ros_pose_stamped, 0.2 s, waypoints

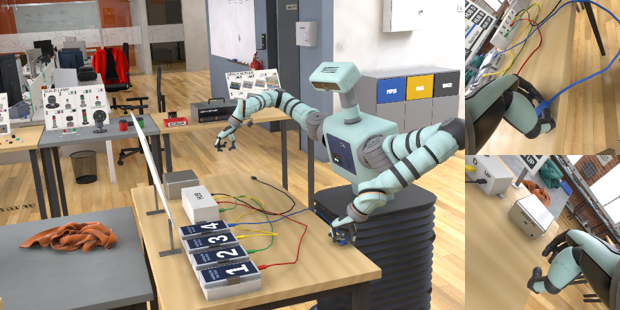R 498 -331 131, 0 0 -100, 100 0 0, 14, tips 14 21 90, 14 58 91, 6 36 62. L 336 392 -2, -4 4 -100, -71 70 6, 5, tips 15 -26 90, 15 -51 91, 5 -37 54. Base. Camera 1010 1603 696, -26 -92 -28, -96 28 -5
right_pose: {position: {x: 0.4979, y: -0.3310, z: 0.1311}, orientation: {x: -0.709, y: -0.706, z: 0.000, w: 0.003}}
right_gripper: {position: 0.0140}
right_thumb: {thumb_x: 0.0140, thumb_y: 0.0205, thumb_z: 0.0902}
right_index: {index_x: 0.0141, index_y: 0.0579, index_z: 0.0914}
right_middle: {middle_x: 0.0057, middle_y: 0.0364, middle_z: 0.0622}
left_pose: {position: {x: 0.3355, y: 0.3922, z: -0.0021}, orientation: {x: 0.384, y: -0.923, z: -0.026, w: 0.010}}
left_gripper: {position: 0.0048}
left_thumb: {thumb_x: 0.0150, thumb_y: -0.0263, thumb_z: 0.0900}
left_index: {index_x: 0.0150, index_y: -0.0508, index_z: 0.0911}
left_middle: {middle_x: 0.0055, middle_y: -0.0366, middle_z: 0.0540}
base: {forward: 0.0000, left: 0.0000, turn_left: 0.000}

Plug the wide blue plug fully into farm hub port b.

right_pose: {position: {x: 0.4981, y: -0.3307, z: 0.1311}, orientation: {x: -0.709, y: -0.706, z: 0.000, w: 0.003}}
right_gripper: {position: 0.0138}
right_thumb: {thumb_x: 0.0140, thumb_y: 0.0203, thumb_z: 0.0902}
right_index: {index_x: 0.0139, index_y: 0.0579, index_z: 0.0913}
right_middle: {middle_x: 0.0057, middle_y: 0.0364, middle_z: 0.0624}
left_pose: {position: {x: 0.3359, y: 0.3929, z: -0.0025}, orientation: {x: 0.385, y: -0.923, z: -0.027, w: 0.011}}
left_gripper: {position: 0.0000}
left_thumb: {thumb_x: 0.0160, thumb_y: -0.0383, thumb_z: 0.0840}
left_index: {index_x: 0.0170, index_y: -0.0398, index_z: 0.0851}
left_middle: {middle_x: 0.0055, middle_y: -0.0374, middle_z: 0.0527}
base: {forward: 0.0000, left: -0.0002, turn_left: 0.000}
